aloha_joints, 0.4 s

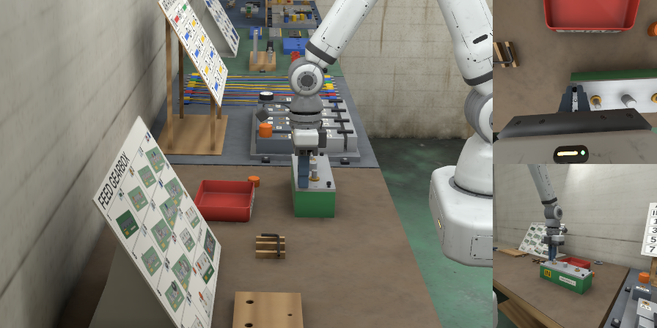R joints -6 19 129 0 32 -2, 448 38 80, -1 0 -100, 12 -99 0, 9. Torso joints 525. Base. Camera 408 1660 672, 9 -94 -33, -99 -10 1
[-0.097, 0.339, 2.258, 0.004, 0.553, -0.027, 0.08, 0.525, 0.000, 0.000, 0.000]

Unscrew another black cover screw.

[-0.103, 0.340, 2.256, -0.007, 0.544, -0.972, 0.00, 0.525, 0.000, 0.000, 0.000]
